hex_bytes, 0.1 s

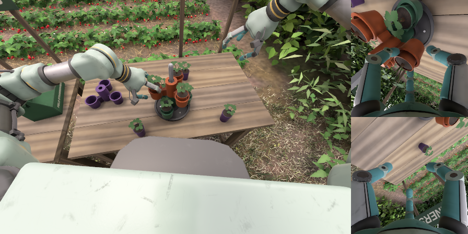R 240 310 497, -28 89 35, -55 -45 71, 82, tips 0 -49 147, 42 24 147, -42 24 147. L -103 441 396, 46 83 32, -68 56 -47, 63, tips 0 49 147, 30 -15 148, -31 -16 148. Base. Camera 612, 0 87 50, 100 0 0

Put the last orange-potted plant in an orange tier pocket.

8008008008008008006C28008008008008008008008008008008008008008008008768008008008E77AB8197257A3813800800800
